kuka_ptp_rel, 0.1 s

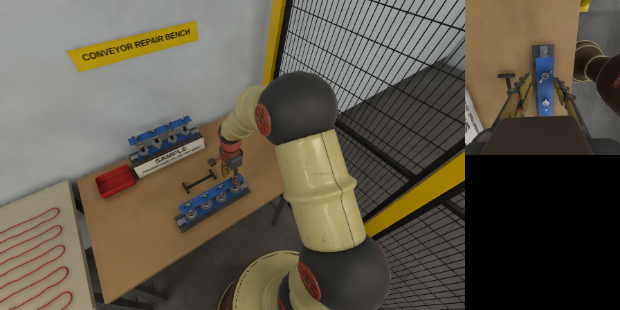R joints -3 7 37 100 0 37 77, 526 25 150, -1 0 -100, -96 -27 1, 50. Torso joints 272. Base. Camera 53 171 937, 59 -19 -79, -30 -95 0

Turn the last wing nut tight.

PTP_REL {A1 1.12, A2 1.05, A3 -0.32, A4 -1.18, A5 -0.04, A6 0.52, A7 -1.09}
